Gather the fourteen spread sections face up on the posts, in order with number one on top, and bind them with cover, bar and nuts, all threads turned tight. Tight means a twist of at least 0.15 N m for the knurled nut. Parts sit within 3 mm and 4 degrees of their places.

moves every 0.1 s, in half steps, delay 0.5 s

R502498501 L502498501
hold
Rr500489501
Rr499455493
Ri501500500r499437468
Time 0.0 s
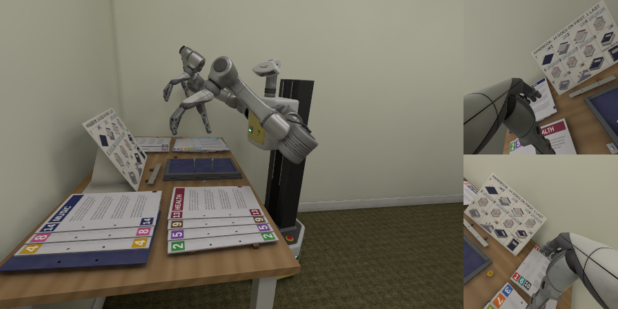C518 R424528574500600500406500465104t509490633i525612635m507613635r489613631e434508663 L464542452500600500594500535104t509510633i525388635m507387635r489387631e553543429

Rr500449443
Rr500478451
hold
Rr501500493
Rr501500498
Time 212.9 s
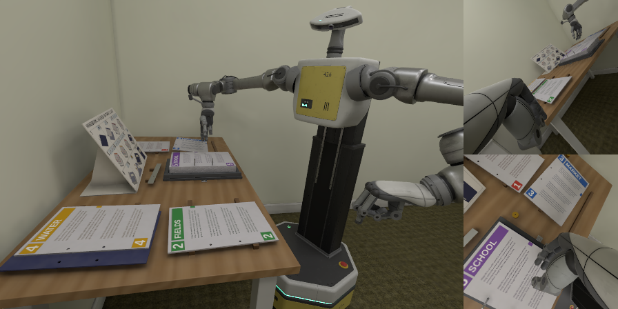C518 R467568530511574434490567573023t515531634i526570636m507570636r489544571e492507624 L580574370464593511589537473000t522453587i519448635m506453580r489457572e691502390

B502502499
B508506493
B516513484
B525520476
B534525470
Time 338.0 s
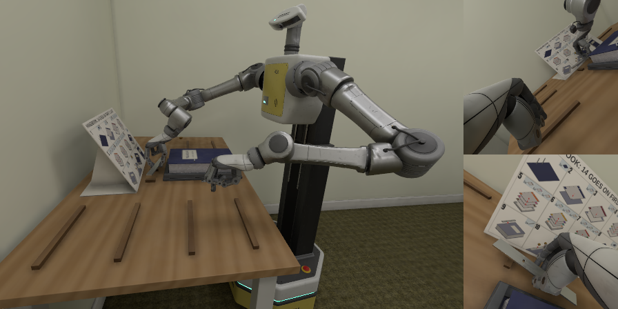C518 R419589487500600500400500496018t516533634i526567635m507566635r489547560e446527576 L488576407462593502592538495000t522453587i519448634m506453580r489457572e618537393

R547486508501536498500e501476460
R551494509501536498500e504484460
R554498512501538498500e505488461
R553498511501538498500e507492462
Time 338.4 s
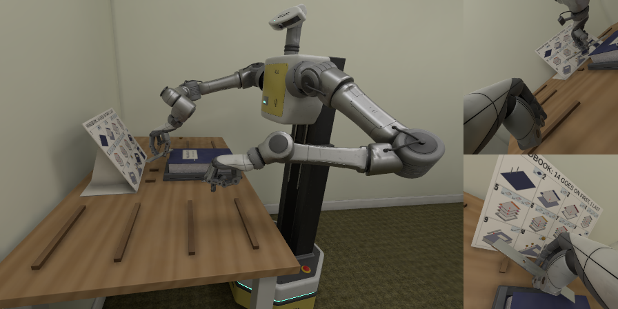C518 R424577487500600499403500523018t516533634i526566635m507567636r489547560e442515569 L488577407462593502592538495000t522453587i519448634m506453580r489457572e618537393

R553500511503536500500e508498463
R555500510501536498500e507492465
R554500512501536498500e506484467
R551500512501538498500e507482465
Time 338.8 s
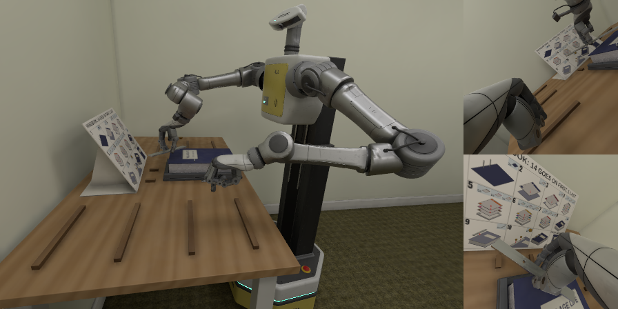C518 R434574489500600499413500549018t516533634i526566635m507567636r489547560e442509561 L488577407462593502592538495000t522453587i519448634m506453580r489457572e618537393

R551498512501538498500e507484468
R554500512501536498500e508490471
R554500512501536498500e508494473
R553500511501538498500e508504481
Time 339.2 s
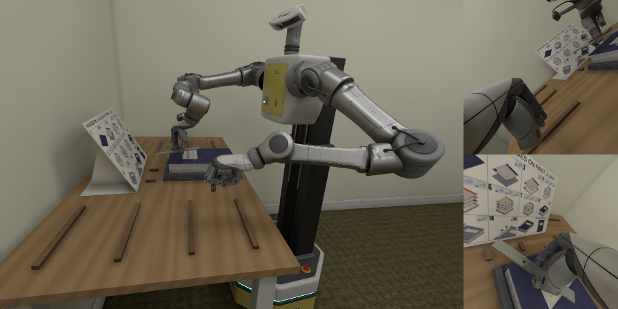C518 R445574491500600499429500571018t516533634i526566635m507567636r489547560e443507554 L488577407462593502592538495000t522453587i519448634m506453580r489457572e618537393

R550500511501536498500e505504487
R545502510500530497500e505494484
R531512506498520499500e504490485
R518520504500512500500e505492484
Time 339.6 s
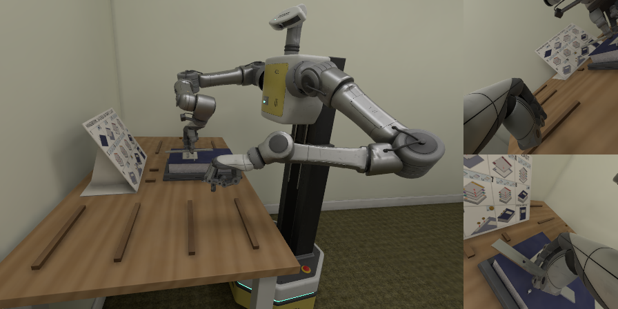C518 R456574493499600500451500587018t516533634i526566635m507567636r489547560e444504548 L488577407462593502592538495000t522453587i519448634m506453580r489457572e618537393

R509516505e504496488
R503504502
hold
hold
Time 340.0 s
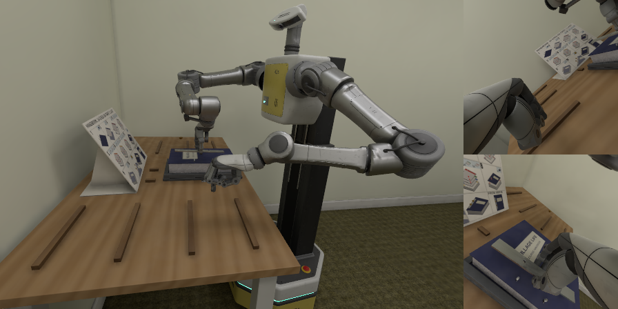C518 R467574495500600500475500597018t516533634i526566635m507567636r489547560e445503545 L488577407462593502592538495000t522453587i519448634m506453580r489457572e618537393

Rt501510497m500492496
hold
hold
R503504492501502496500t501511497i499497499e503500492
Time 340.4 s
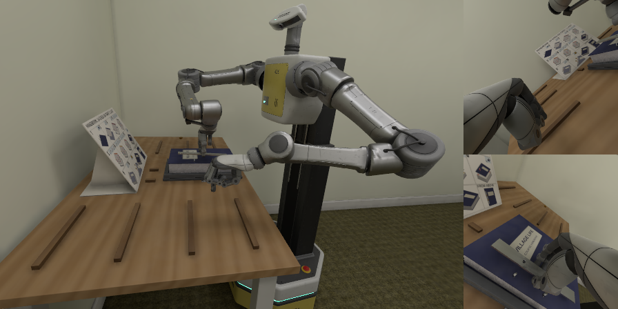C518 R469577495499600500480500598018t516533634i526566635m507567636r489547560e446502543 L488577407462593502592538495000t522453587i519448634m506453580r489457572e618537393

R506510482502504491500e509500479
R508512481502504491500e509498479
R505512484499502494500e509496479
R503512492e505494487
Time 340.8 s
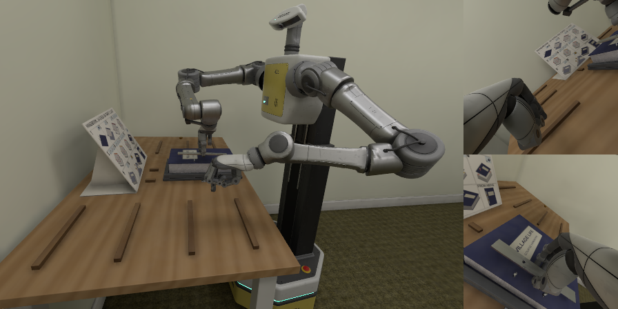C518 R469577495500600500480500598018t516532634i526566635m507566635r489547560e446502543 L488577407462593502592538495000t522453587i519448634m506453580r489457572e618537393

R503514500498500499500e505498487
Re502498494
R500502503
hold
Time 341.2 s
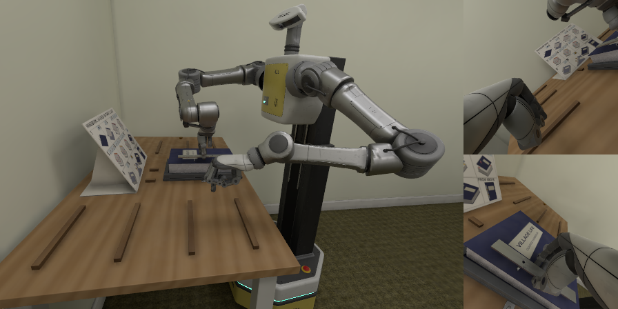C518 R470580492505600501482500598018t516532634i525566635m507566635r489547560e447502539 L488577407462593502592538495000t522453587i519448634m506453580r489457572e618537393

hold
hold
hold
hold
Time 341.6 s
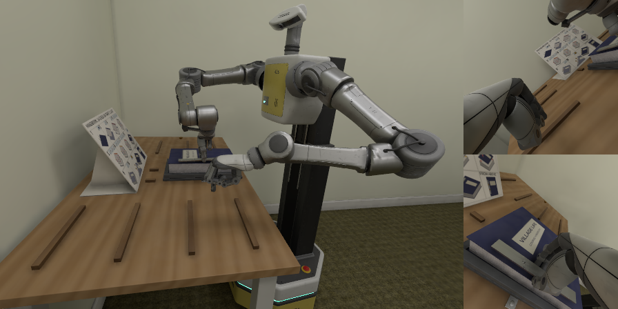C518 R470582491506600501483500598018t516532634i525566635m507566635r489547560e448501537 L488577407462593502592538495000t522453587i519448634m506453580r489457572e618537393

Rt500506499i500499500m500496499
Rt500501500i500499500m500499500
Rt500499500i500501500m500501500
hold
Rt500500499i500502500m500501500
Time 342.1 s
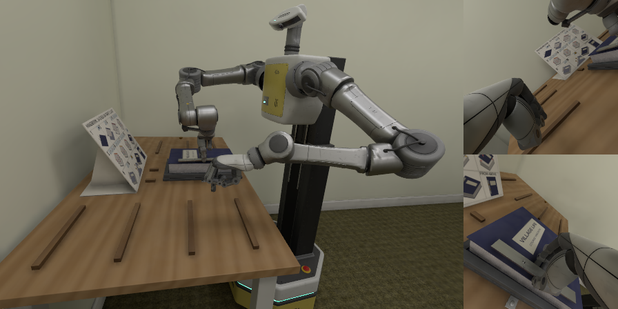C518 R470582491506600501483500598018t516532634i525566635m507566635r489547560e448501537 L489577407462593502592538495000t522453587i519448634m506453580r489457572e618537393

Rt500499500i500502500m500501500
Rt500498500i500503500m500502500
Ri500503500
Rt500500499i500503501
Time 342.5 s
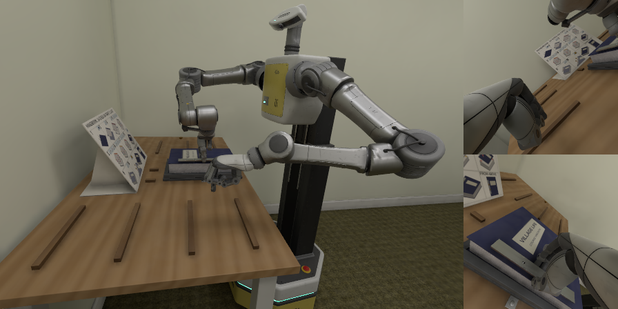C518 R470582491506600501483500598021t515530634i525566635m507567635r489547560e448501537 L488577407462593502592538495000t522453587i519448634m506453580r489457572e618537393

Rt500501500
Ri500502500
hold
hold
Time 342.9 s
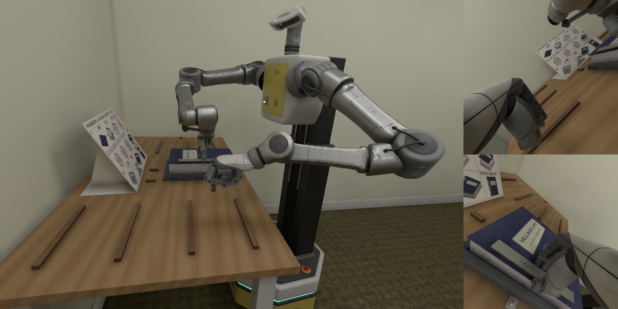C518 R470582491506600501483500598024t515529634i525568635m507569635r489547560e448501537 L488577407462593502592538495000t522453587i519448634m506453580r489457572e618537393

hold
Ri500500501
hold
Ri500499500
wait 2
R501498506e501492496
R500498510e500488497
Re500490497
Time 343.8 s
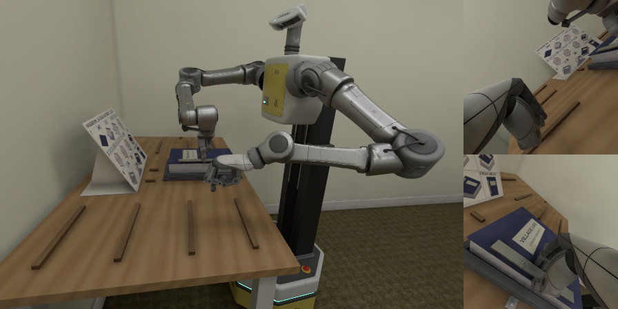C518 R470582491506600501483500598025t515529634i525570635m507569635r489547560e448501537 L489577407462593502592538495000t522453587i519448634m506453580r489457572e618537393

Rt500501500
R504498495
R504498488e510492477
R503500490i500501500m500501500r500499502
R501498498500500500500m500502500r500498504
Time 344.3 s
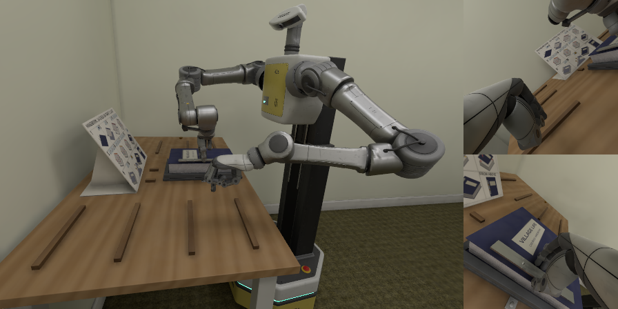C518 R470582492506600501483500598025t515529634i525570635m507569635r489547560e448499537 L488577407462593502592538495000t522453587i519448634m506453580r489457572e618537393

R499498507
R500500510
R499500507r500500503
Rr500499504
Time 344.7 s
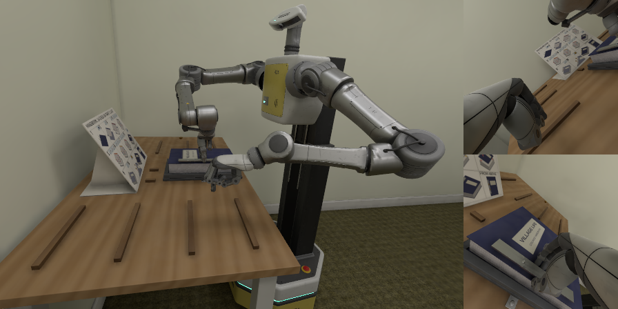C518 R470582490506600501483500598024t515529634i525570635m507569635r489547560e448498536 L488576407462593502592538495000t522453587i519448634m506453580r489457572e618537393

Ri501501501
Ri501502501
hold
hold
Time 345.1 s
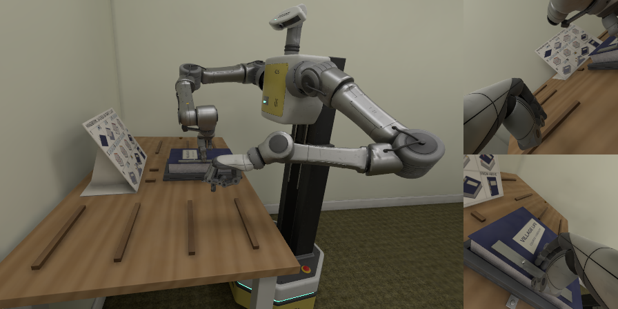C518 R470582491506600501483500598025t515530634i525570635m507571635r489545564e448497536 L488577407462593502592538495000t522453587i519448634m506453580r489457572e618537393

hold
R499478507500498500500t500497500i500505500m500503500e498474499
R491458515500494500500t499494500i500510500m500506500r500500502e495442504
R473464538499484502500i500506500r500500503e486442525 Le498498499
R455482561499472502500i500502500
R445492574499466502500r500500502
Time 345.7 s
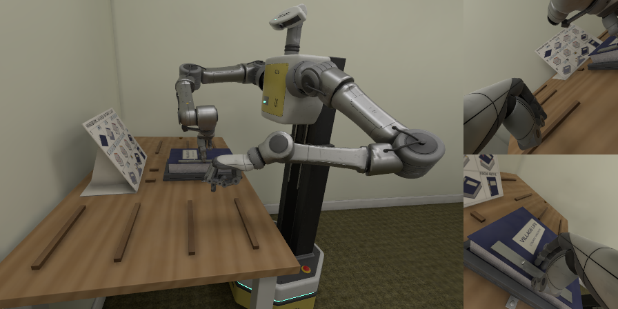C518 R470582491506600501483500598025t515530634i526570635m507571635r489544567e448497536 L489577407462593502592538495000t522453587i519448634m506453580r489457572e618537393

R440492577499464502500
R440492577499464502500
R441492579499462502500
R441492579500462503500
